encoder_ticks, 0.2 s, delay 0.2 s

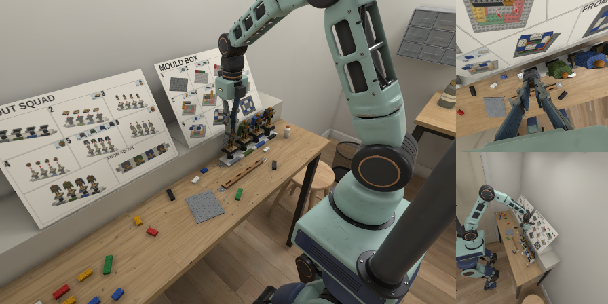R joints -13 26 -16 101 9 54 -8, 515 5 159, 0 1 -100, 2 -100 -1, 14. Torso joints 385. Base. Camera -67 512 635, 60 -51 -61, -64 -77 1
1903,2346,1867,3201,2153,2662,1955,14,385,0,0,2048

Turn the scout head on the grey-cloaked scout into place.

1928,2344,1899,3200,2135,2661,1829,7,385,0,0,2048
